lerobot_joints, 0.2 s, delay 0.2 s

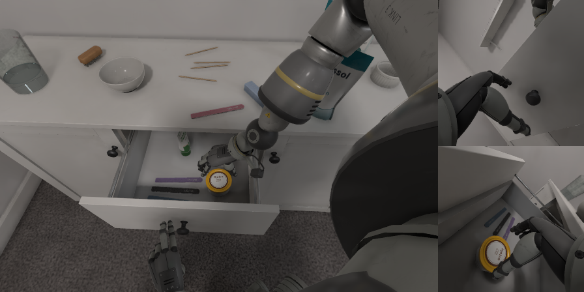R joints -55 132 21 111 -44 -19 125, 530 -221 102, 0 0 -100, 64 77 0, 81, tips 13 -7 104, 18 86 105, 3 88 105, -11 86 103, -23 83 88. L joints 33 32 -81 107 -83 -61 102, 443 -17 108, 67 -23 -71, -67 24 -71, 81, tips 13 10 103, 19 -88 105, 5 -90 105, -8 -34 55, -18 -33 50. Torso joints 129. Camera 292 -43 674, 45 -34 -83, -60 -80 0
{"right_j1.pos": -54.6, "right_j2.pos": 132.1, "right_j3.pos": 20.7, "right_j4.pos": 111.2, "right_j5.pos": -44.0, "right_j6.pos": -19.5, "right_j7.pos": 125.4, "right_grip.pos": 100, "right_thumb_x.pos": 12.5, "right_thumb_y.pos": -7.0, "right_thumb_z.pos": 104.3, "right_index_x.pos": 18.3, "right_index_y.pos": 85.5, "right_index_z.pos": 105.4, "right_middle_x.pos": 3.0, "right_middle_y.pos": 88.2, "right_middle_z.pos": 105.5, "right_ring_x.pos": -10.7, "right_ring_y.pos": 85.5, "right_ring_z.pos": 103.0, "right_little_x.pos": -22.8, "right_little_y.pos": 83.1, "right_little_z.pos": 88.2, "left_j1.pos": 33.2, "left_j2.pos": 31.7, "left_j3.pos": -81.3, "left_j4.pos": 106.8, "left_j5.pos": -82.6, "left_j6.pos": -60.7, "left_j7.pos": 102.0, "left_grip.pos": 100, "left_thumb_x.pos": 12.5, "left_thumb_y.pos": 10.3, "left_thumb_z.pos": 103.0, "left_index_x.pos": 19.4, "left_index_y.pos": -88.2, "left_index_z.pos": 104.6, "left_middle_x.pos": 5.3, "left_middle_y.pos": -89.7, "left_middle_z.pos": 105.5, "left_ring_x.pos": -8.4, "left_ring_y.pos": -34.0, "left_ring_z.pos": 55.5, "left_little_x.pos": -17.8, "left_little_y.pos": -32.6, "left_little_z.pos": 50.2, "t1.pos": 129.0}

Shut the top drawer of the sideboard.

{"right_j1.pos": -31.0, "right_j2.pos": 132.0, "right_j3.pos": 7.8, "right_j4.pos": 124.6, "right_j5.pos": -36.4, "right_j6.pos": -16.5, "right_j7.pos": 123.2, "right_grip.pos": 100, "right_thumb_x.pos": 12.5, "right_thumb_y.pos": -10.2, "right_thumb_z.pos": 103.6, "right_index_x.pos": 18.5, "right_index_y.pos": 89.0, "right_index_z.pos": 104.0, "right_middle_x.pos": 3.0, "right_middle_y.pos": 88.7, "right_middle_z.pos": 105.4, "right_ring_x.pos": -10.7, "right_ring_y.pos": 89.5, "right_ring_z.pos": 102.0, "right_little_x.pos": -24.1, "right_little_y.pos": 87.9, "right_little_z.pos": 85.5, "left_j1.pos": 33.2, "left_j2.pos": 31.7, "left_j3.pos": -81.3, "left_j4.pos": 107.1, "left_j5.pos": -82.6, "left_j6.pos": -60.7, "left_j7.pos": 101.7, "left_grip.pos": 100, "left_thumb_x.pos": 12.6, "left_thumb_y.pos": 10.8, "left_thumb_z.pos": 103.1, "left_index_x.pos": 19.4, "left_index_y.pos": -89.6, "left_index_z.pos": 104.5, "left_middle_x.pos": 5.2, "left_middle_y.pos": -89.3, "left_middle_z.pos": 105.4, "left_ring_x.pos": -8.4, "left_ring_y.pos": -34.0, "left_ring_z.pos": 55.6, "left_little_x.pos": -17.5, "left_little_y.pos": -32.6, "left_little_z.pos": 50.3, "t1.pos": 127.7}
